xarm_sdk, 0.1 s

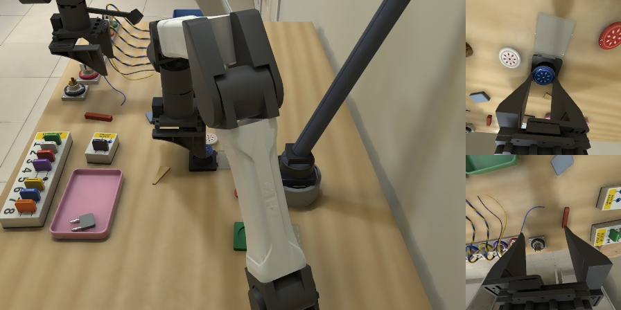R 399 -295 118, -3 -1 -100, 0 100 -1, 75. L 179 -86 41, 1 0 -100, -1 100 0, 39. Camera 153 561 600, -4 -74 -67, -100 4 2
right.set_servo_cartesian([398.9, -295.1, 117.5, -179.7, -1.7, 179.9])
right.set_gripper_position(850)
left.set_servo_cartesian([179.1, -85.9, 40.5, 179.8, 0.7, -179.7])
left.set_gripper_position(447)

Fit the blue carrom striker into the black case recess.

left.set_servo_cartesian([181.3, -83.3, 32.3, 179.8, 0.7, -179.6])
left.set_gripper_position(420)
